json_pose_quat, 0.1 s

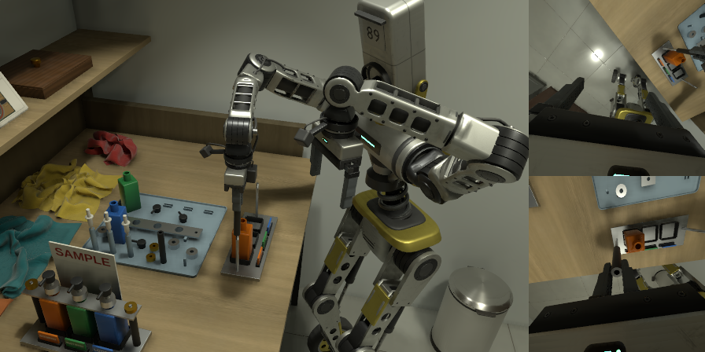R 469 -15 250, 0 -1 -100, -52 -85 0, 17. L 370 235 443, 0 0 -100, 0 -100 0, 110. Base. Camera 820 892 977, -35 -76 -55, -92 40 4
{"right": {"position": [0.469, -0.015, 0.250], "rotation": [0.002, 0.963, -0.270, 0.003], "gripper": 0.017}, "left": {"position": [0.370, 0.235, 0.443], "rotation": [0.000, 1.000, 0.000, 0.001], "gripper": 0.110}, "base": [0.000, 0.000, 0.000]}

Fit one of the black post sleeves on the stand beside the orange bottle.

{"right": {"position": [0.469, -0.015, 0.245], "gripper": 0.012}}
